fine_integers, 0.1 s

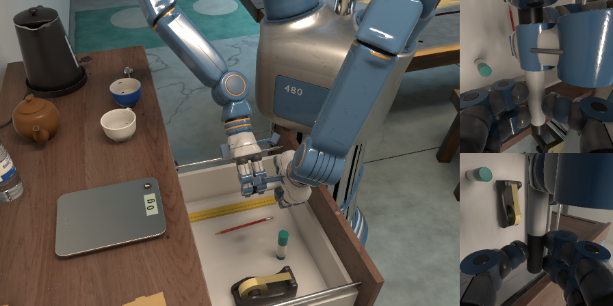R 447 -21 267, 49 51 -71, 50 49 71, 13, tips 0 -19 116, 15 16 118, -15 17 118. L 403 39 264, -40 -41 -82, -58 -58 57, 9, tips 0 16 106, 15 -16 109, -15 -16 109. Camera 1005 245 919, -65 -37 -67, -49 87 -1
44660,-2080,26687,10223,24661,10354,1326,0,-1937,11631,1524,1639,11842,-1525,1659,11819,40257,3904,26381,23672,-9723,-3072,940,0,1615,10645,1528,-1593,10931,-1509,-1576,10945

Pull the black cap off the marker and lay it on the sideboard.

44664,-2083,26662,10216,24653,10332,0,0,-152,10381,1524,165,10786,-1525,167,10770,40234,3907,26414,23669,-9726,-3057,0,0,647,9915,1538,-508,10128,-1500,-588,10227
